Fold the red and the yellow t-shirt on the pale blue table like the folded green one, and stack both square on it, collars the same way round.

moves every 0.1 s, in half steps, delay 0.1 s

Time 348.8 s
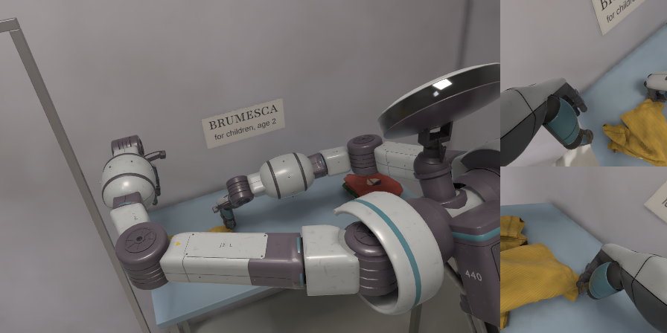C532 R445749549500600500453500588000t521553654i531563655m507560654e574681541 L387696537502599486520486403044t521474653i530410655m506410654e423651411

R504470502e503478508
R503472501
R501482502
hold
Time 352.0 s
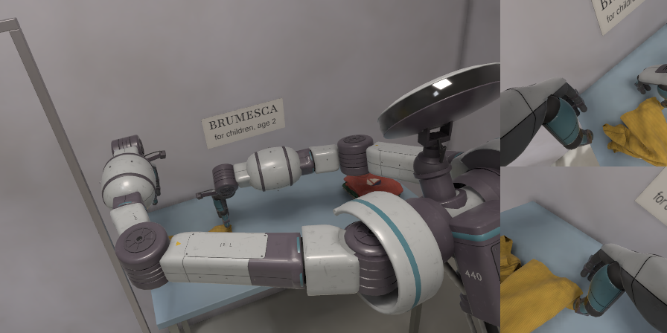C532 R440742549503599490472511595054t521521654i530595655m506595655e563677534 L387696537502599486520486403044t521474653i530410655m506410654e423651411

hold
hold
R499514498503500501500
R499526498
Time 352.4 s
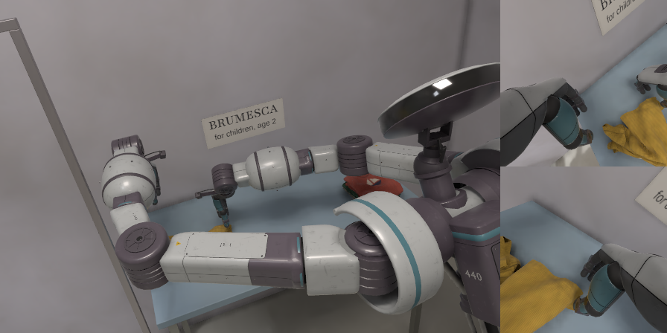C532 R440742549503599490472511595054t521521654i530595655m506595655e563678534 L387696537502599486520486403044t521474653i530410655m506410654e423651411

R501536497503500501500e500512496
R500534500503500501500
R500534500504500502500
R499532498
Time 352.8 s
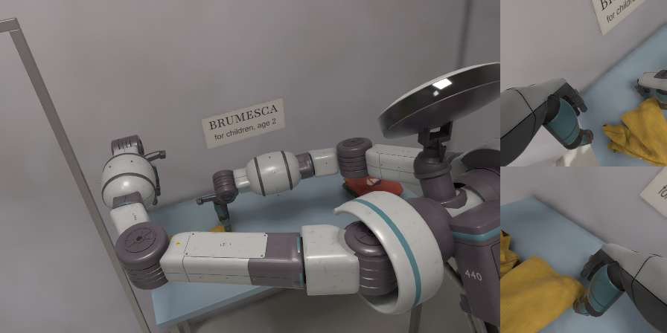C532 R440749549502600492472508596054t521521654i530595655m506595655e563681533 L387696537502599486520486403044t521474653i530410655m506410654e423651411

R500522500503500501500
R500508500
hold
Ri500501500
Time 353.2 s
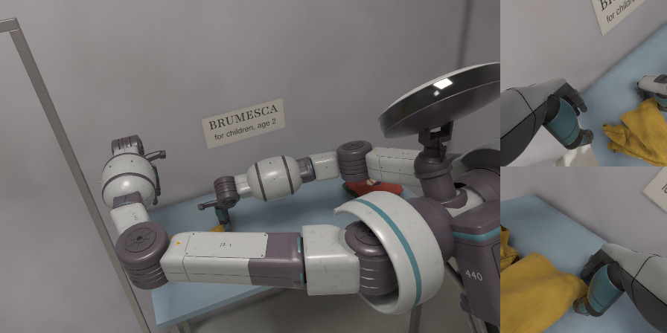C532 R440752549501600494472506596054t521521654i530594655m506595655e563682532 L388696537502599486520486403044t521474653i530410655m506410654e423651411

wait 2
R501504497t501502500i500499500m500499500
Rt501505500i500496500m500495500
R501504494t500506500i500495500
R503504493t500505500m500495500
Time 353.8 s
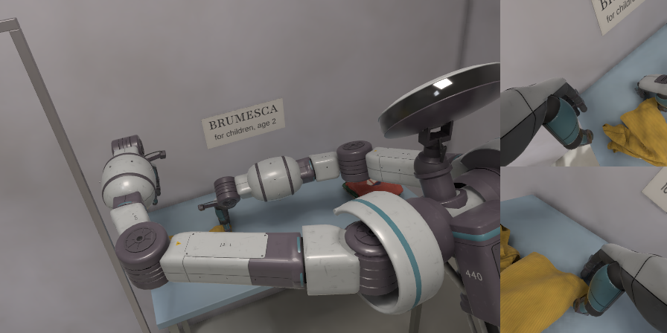C532 R440752548501600494472506596049t521523654i530594655m506592655e563682532 L388696537502599486520486403044t521474653i530410655m506410654e423651411

R502504492t500505500i500495500m500495500
R501504494t500504500i500495500m500495500
R501506494t500505500i500495500m500495500
R503506493t500505500i500495500m500495500
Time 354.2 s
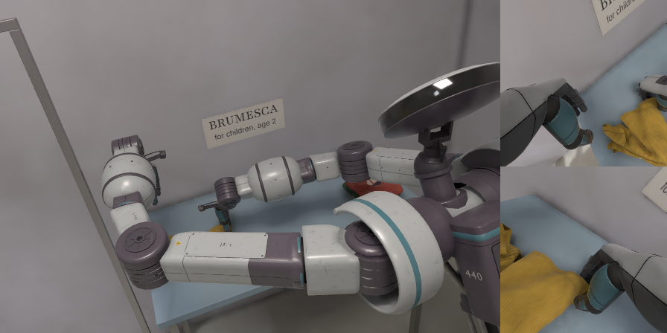C532 R440752547501600494472506596039t521529654i530590655m506586655e563682533 L388696537502599486520486403044t521474653i530410655m506410654e423651411

R503506493t500505500i500495500m500495500
R503506493t500505500i500494500m500495500
R501506494t500505500i500494500m500495500
R500506493t500505500i500494500m500495500
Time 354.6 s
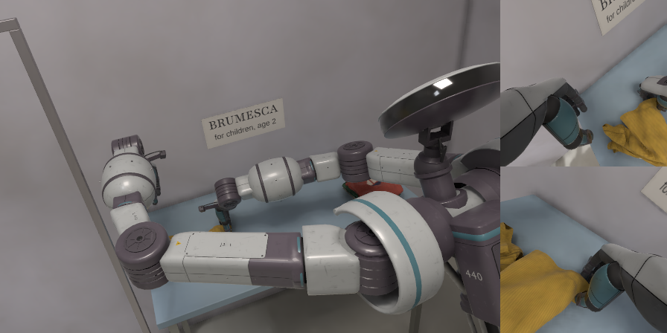C532 R441752546501600494472506596028t522535654i530586655m506580655e564683533 L388696537502599486520486403044t521474653i530410655m506410654e423651411

R502506492t500505500i500493500m500495500
R502506492t500505500i500493500m500495500
R501506494t500505500i500493500m500495500
R501506494t500506500i500492500m500495500
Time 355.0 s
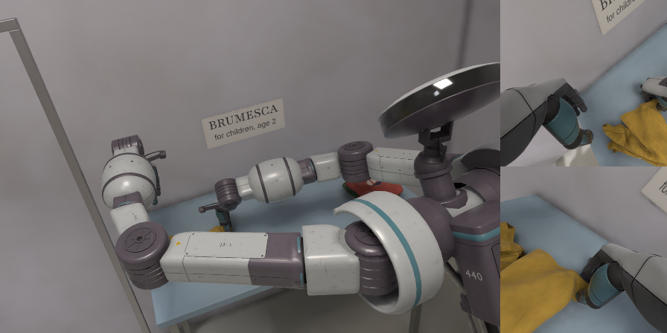C532 R441752545501600494472506596016t522540654i530580655m506574655e564683533 L388696537502599486520486403044t521474653i530410655m506410654e423651411

R502506492t500506500i500492499m500494500
Rt499506500i500491499m500494500
R501506494t499506499i500492499m500494499
R501506494t500507499i500493499m500494499
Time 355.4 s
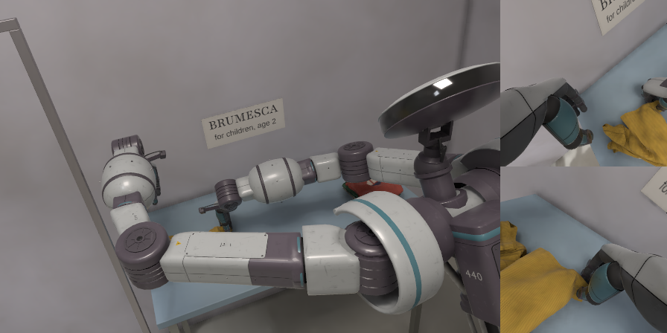C532 R441752544501600494472506596004t522546654i530572655m506568655e564683533 L388696537502599486520486403044t521474653i530410655m506410654e423651411

R503506493t500507499i500493499m500494499
R503506493t500503499i500493499m500495500
Rt500504499i499495499m500498499
Rt501516495i499489496m501495497
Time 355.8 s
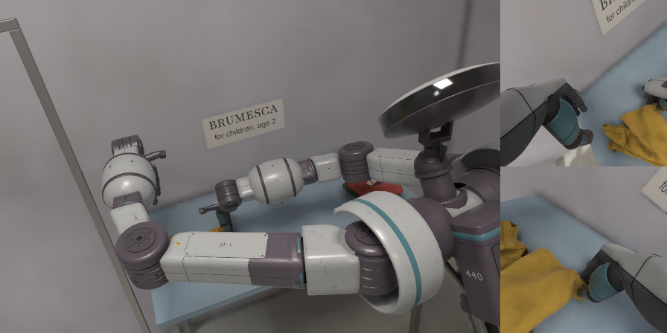C532 R441752543501600494472506596000t521547654i531569656m506563655e564683533 L388696537502599486520486403044t521474653i530410655m506410654e423651411

Rt503529489i499482492m501492495
Rt504537484i499476489m501489494
hold
hold
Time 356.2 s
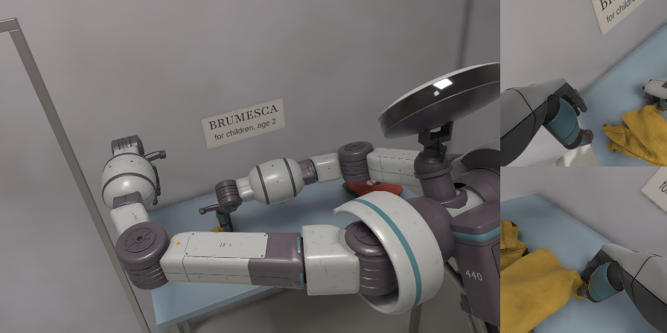C532 R441752543501600494472506596000t521549654i527569655m506562654e564683533 L388696537502599486520486403044t521474653i530410655m506410654e423651411

hold
Rt505536484
hold
R504498502e500490504
R506486501502498499500
R507468503
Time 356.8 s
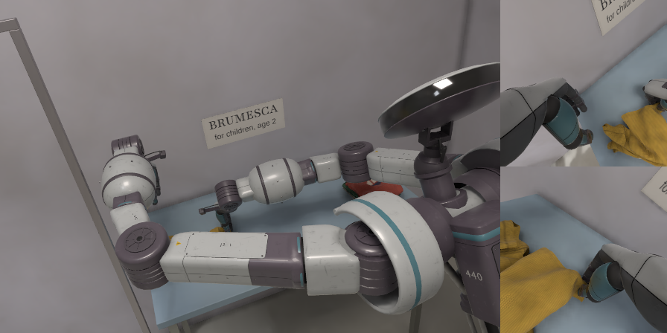C532 R442752543502600494472506596000t520549654i525569655m505562654e564682534 L387696537502599486520486403044t521474653i530410655m506410654e423651411

R509452503503496501500
R512440504503494501500
R514434503504494502500e518464524
R514432503506494501500e520460523
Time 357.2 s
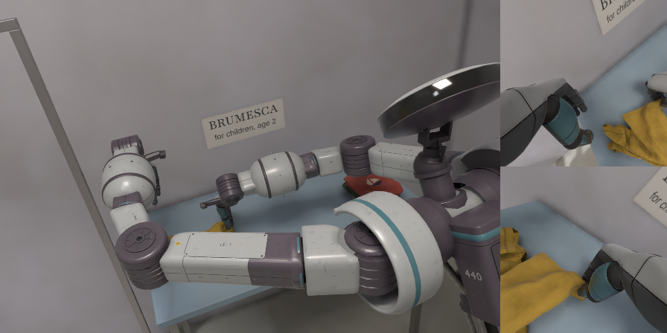C532 R444742543501600496468504595000t520549654i525569655m505562654e568676538 L388696537502599486520486403044t521474653i530410655m506410654e423651411

R515434505506494501500e520462523
R515432505506492501500e521464522
R518434505506492501500e527466523
R519432504507490503500e527464523
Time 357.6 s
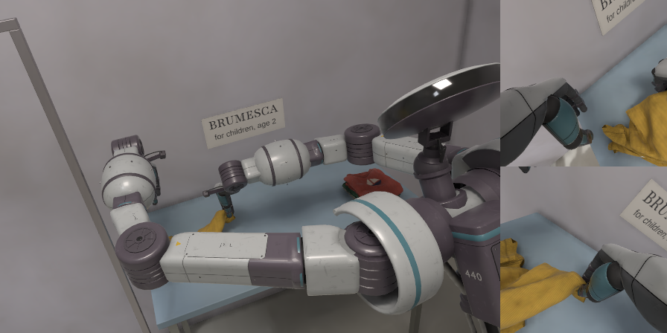C532 R447728545500600501464499593000t520549654i525569655m505562654e572669543 L387696537502599486520486403044t521474653i530410655m506410654e423651411

R521434503507488503500e532466524
R521432503508488505500e535464525
R521434503508488505500e534466523
R524436504508488505500e536466522
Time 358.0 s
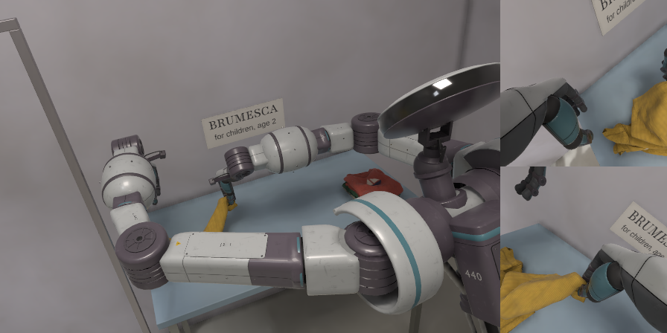C532 R451714545496600506456493590000t520549654i525569655m505562654e579662548 L387696537502599486520486403044t521474653i530410655m506410654e423652411

R525436505508488505500e535466520
R525434505508488505500e536466519
R528436506508488505500e539470520
R526434507508488505500e538468518
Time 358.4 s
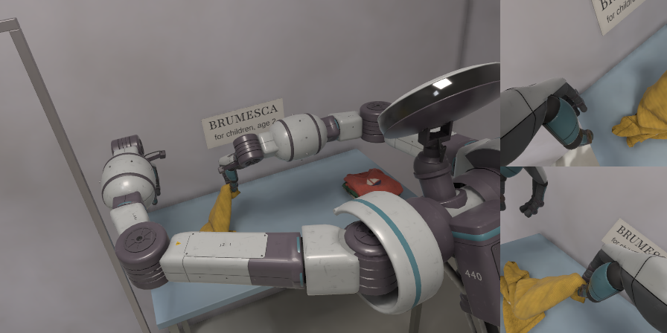C532 R456701547492599511449486585000t521549654i525569655m505562654e587655552 L387696537502599486520486403044t521474653i530410655m506410654e423651411

R527438509508488505500e537468517
R527438509508488505500e539470516
R528438510508488505500e544472517
R529438512509488506500e546474516
